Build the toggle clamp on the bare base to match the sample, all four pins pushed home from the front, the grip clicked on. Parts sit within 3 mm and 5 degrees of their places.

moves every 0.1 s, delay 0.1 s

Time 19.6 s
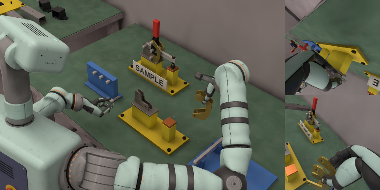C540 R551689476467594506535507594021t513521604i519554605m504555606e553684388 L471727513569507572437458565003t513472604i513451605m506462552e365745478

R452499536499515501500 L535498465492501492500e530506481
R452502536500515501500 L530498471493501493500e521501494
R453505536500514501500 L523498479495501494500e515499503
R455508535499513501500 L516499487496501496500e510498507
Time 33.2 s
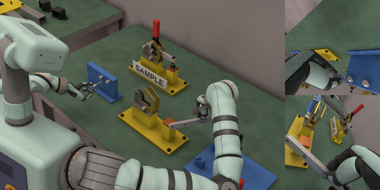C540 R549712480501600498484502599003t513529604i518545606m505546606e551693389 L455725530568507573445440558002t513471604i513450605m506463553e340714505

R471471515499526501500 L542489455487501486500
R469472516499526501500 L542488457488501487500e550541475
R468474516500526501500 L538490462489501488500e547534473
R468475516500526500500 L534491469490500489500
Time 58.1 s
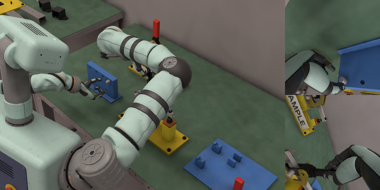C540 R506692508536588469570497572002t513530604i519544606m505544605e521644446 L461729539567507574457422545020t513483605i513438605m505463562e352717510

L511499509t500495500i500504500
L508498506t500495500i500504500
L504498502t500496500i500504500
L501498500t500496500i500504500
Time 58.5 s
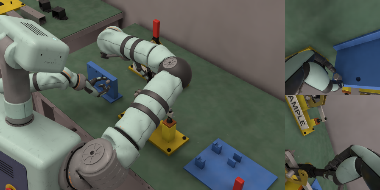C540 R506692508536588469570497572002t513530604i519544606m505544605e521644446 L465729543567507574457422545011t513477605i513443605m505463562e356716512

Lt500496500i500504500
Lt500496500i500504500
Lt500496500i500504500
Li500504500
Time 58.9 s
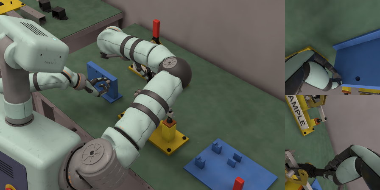C540 R506692508536588469570497572002t513530604i519544606m505544605e521644446 L465729543567507574457422545005t513473605i513447605m505463562e356716512

Lt500499500i500501500
Lt500495498i501504498
Lt500490497i501509497m500500497
Lt501487495i502511496
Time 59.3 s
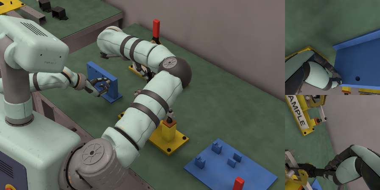C540 R506692508536588469570497572002t513530604i519544606m505544605e521644446 L465729543567507574457422545003t513472605i513449605m505463562e356716512

hold
Lm500500497
hold
Lm500500497
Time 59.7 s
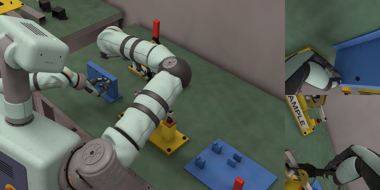C540 R506692508536588469570497572002t513530604i519544606m505544605e521644446 L465729543567507574457422545002t513471604i514449605m505463558e356716512

hold
hold
L494498492m500500498
L488498486
L485498483
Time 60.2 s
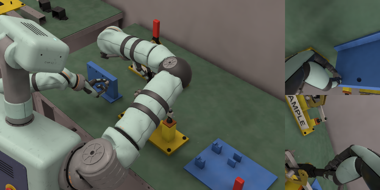C540 R506692508536588469570497572002t513530604i519544606m505544605e521644446 L463729541567507574457422545002t513471604i514449605m505463556e355716512

L487497482t501489497m500500498
L496493476497500496500
L507489469493500492500e506516490
L518484462490501490500e518522489
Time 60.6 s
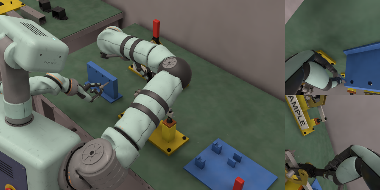C540 R506692508536588469570497572002t513530604i519544606m505544605e521644446 L459727532567506574454425548002t513471604i514449605m506463554e350718508

L526480458488501488500
L531479457487501486500
L534479456486501485500
L535478457486501486500e544527478
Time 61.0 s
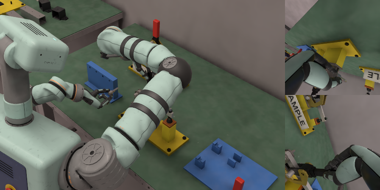C540 R506692508536588469570497572002t513530604i519544606m505544605e521644446 L469720517569507572444442559002t513471604i514449605m506463553e361728503

L534478460487501486500
L531481465489500487500
L527484470491500490500
L521488479493501492500
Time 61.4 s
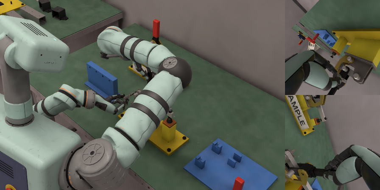C540 R506692508536588469570497572002t513530604i519544606m505544605e521644446 L486711498570507571434470569002t513471604i514449605m506463553e380739492

L515492487495501494500
L507495493
L501497497t502489496m500499499
hold
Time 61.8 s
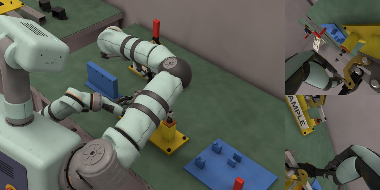C540 R506692508536588469570497572002t513530604i519544606m505544605e521644446 L492708494571506570432479571002t513471604i514449605m506463553e388741487

hold
hold
hold
L499499500
hold
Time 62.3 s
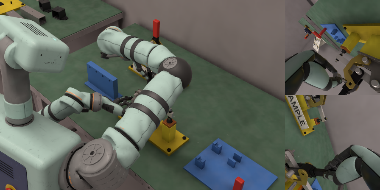C540 R506692508536588469570497572002t513530604i519544606m505544605e521644446 L492708494571506570433479571002t514470604i514449605m506462552e388741487

hold
hold
L503498504499501500500
L507498509499503501500
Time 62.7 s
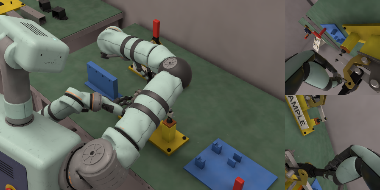C540 R506692508536588469570497572002t513530604i519544606m505544605e521644446 L492708494571506570433479571002t514470604i514449605m506462552e388741488

L508498509
L507499507
L507498505e505498502
L507498505
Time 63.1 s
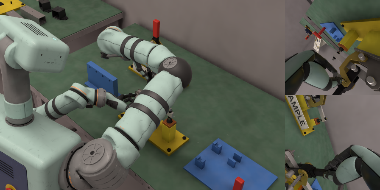C540 R506692508536588469570497572002t513530604i519544606m505544605e521644446 L496708498573507568435479573002t514470604i514449605m506462552e389738492

L507498507
L508498508
L508498508
L507498507
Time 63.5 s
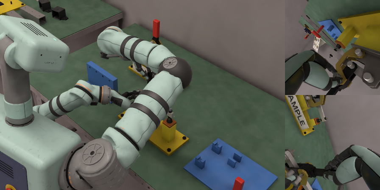C540 R506692508536588469570497572002t513530604i519544606m505544605e521644446 L499708502573507568435479573002t514470604i514449605m506462552e392736494

L504499503
L501499500
hold
hold
R500499499t504529486i497481491m500490495 L500499499t501492498i501508498
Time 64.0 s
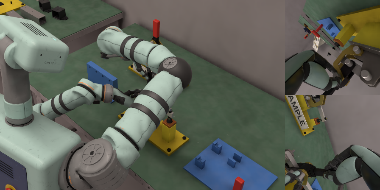C540 R506692508536588469570497572002t513530604i519544606m505545605e521644446 L501708503573507568435479573002t514470604i514449605m506462552e393735495

Rt501510497i499493498m500496499 Lt500497499i500503499
Rt500499500i500501500m500501500 Lt500501500i500499500
Rt500499500i500501500m499501500 Lt500501500i500499500
Rt500499499i500504500m500502499 Lt500502500i500498500
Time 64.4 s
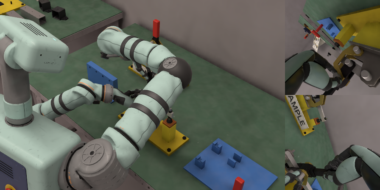C540 R506692508536588469570497572004t513529605i519545606m505545606e521644446 L501708503573507568435479573004t513471604i513448605m506462552e393735495

Rt500499500i500504500m500503500 L499498499t500502500i500498500
R499498498t500496500i500509500m500506500 Lt500507500i500494500m500500502
R498496499t500490500i501517499m499511500 L498498497t500510500i500491500m500501505
R495488502t500486500i500520498m499515500 L493498492i500494500
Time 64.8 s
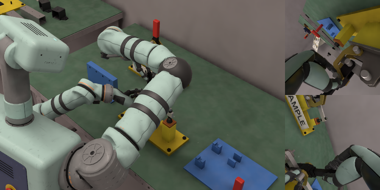C540 R506692508536588469570497572009t513526605i518547607m505549605e521644446 L501708503573507568435479573008t513474604i513445605m506462553e393735495

R493480504t500484500i499519498m499516500 L486498487i499496500m500500505
R495477501501500500500t500490500m499513500 L477492489m500500505
R500479495502500501500i499505500 L472486493500499500500
R515491481503500503500 L471480501499498500500m500501503e488499504
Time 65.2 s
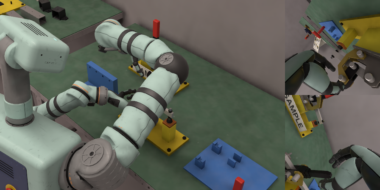C540 R505687509536588469570497572040t513512605i518567605m504564605e519640446 L496708500573507568435479573019t513482604i513439605m506463558e389737494

R529505466504500505500 L473477508499498501500e489495510
R537513458505500506500m500501500 L480480509500498501500
R539517456505500507500e545521452 L486485507m500500501
R538518456505501507500e542526447 L492491503
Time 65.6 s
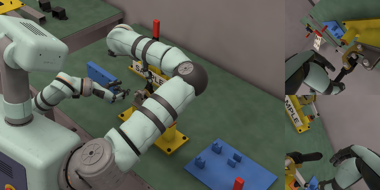C540 R515687497530592476570496572048t513509605i518569605m503569605e533640433 L483699502571509570433479571019t513483604i513438605m506464562e384735497

R538518457505501506500
R538517456504501506500
R537518456504501506500
R537519457505500506500
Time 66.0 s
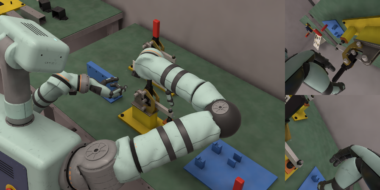C540 R532695479520596483570498571048t513509605i518569605m503570605e549650407 L481697503571509570433479571019t513483604i513438605m506464562e383734499

R537519458505500506500
R537519458505501506500 L499499500
R536519458505501506500
R535520458505500506500
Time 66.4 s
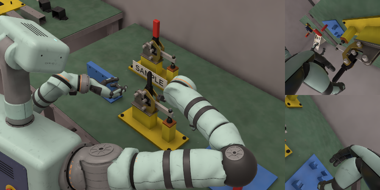C540 R549705460511599491571499571048t513509605i518569605m503570605e550655376 L482697503571509570433479571019t513483604i513438605m506464562e383734499

R535520458506500506500
R535520459506501506500
R534520461506501506500
R530519466505500505500
